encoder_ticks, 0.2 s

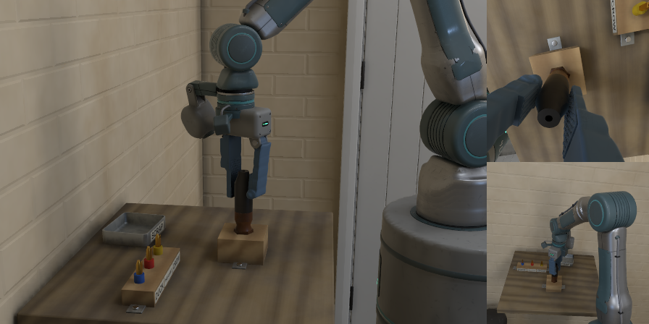R joints -43 15 116 0 50 142, 364 305 120, -1 -1 -100, 99 -16 0, 30. Torso joints 126. Camera -118 1258 449, 43 -87 -25, -90 -44 0
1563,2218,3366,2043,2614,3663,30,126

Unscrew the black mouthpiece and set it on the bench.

1558,2223,3360,2053,2613,3300,0,126
